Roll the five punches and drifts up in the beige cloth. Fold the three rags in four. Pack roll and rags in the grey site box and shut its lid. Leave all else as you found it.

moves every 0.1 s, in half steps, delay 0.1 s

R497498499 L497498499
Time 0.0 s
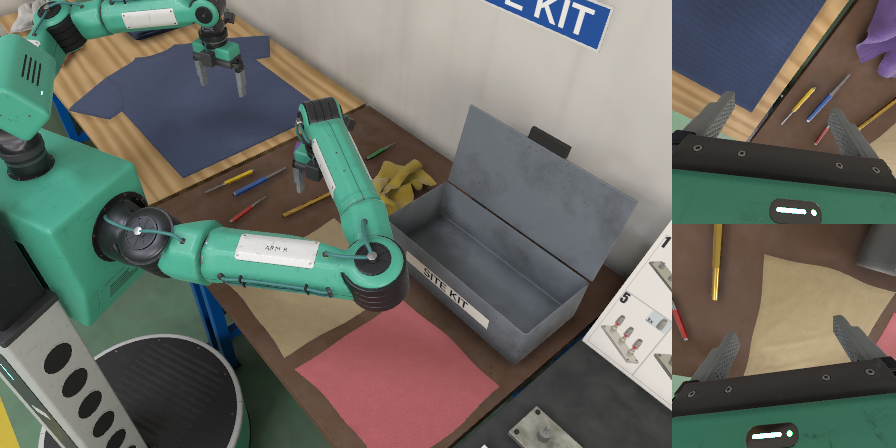C545 R490711482500600501589500453110e513670393 L424695567499600499588500453110e331651571

B499497497
B495488489
B490477479
B485466468
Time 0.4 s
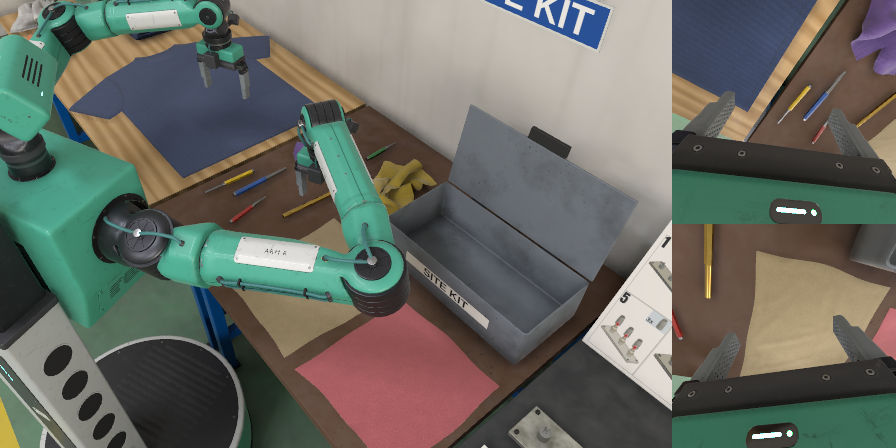C545 R492711477501600500587499451110e514671389 L428695564500600499587500451110e334651569

B481457460
B477451453
B475446448
B474444446
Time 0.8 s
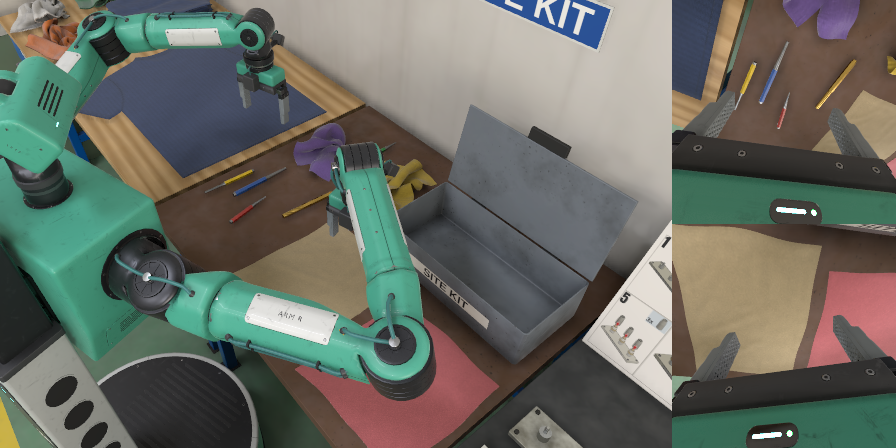C545 R510711440500600500580500440110e519671354 L458695535499600499580500440110e362651555

B474444447
B475447449
B477451453
B480458459
